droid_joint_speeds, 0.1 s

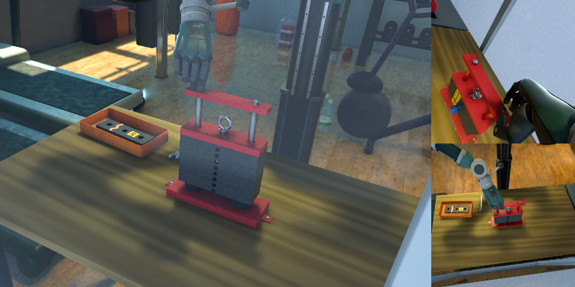R joints 109 51 -136 123 -138 35 -111, 479 -115 1078, 0 0 -100, 87 49 0, 11, tips 17 28 106, 18 66 107, 7 43 74, -10 40 66, -21 39 60. Torso joints 885. Base. Camera 1184 241 1395, -80 -35 -49, -44 90 7

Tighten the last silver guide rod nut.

[-0.04, 0.00, 0.04, 0.02, -0.05, 0.08, 0.09, 0.95, 0.000, 0.025, 0.000, 0.000, -0.025, 0.000, 0.000, 0.000, 0.000, 0.000, 0.000, 0.000, 0.000, 0.000, 0.000, 0.000, 0.000, 0.000, 0.00]
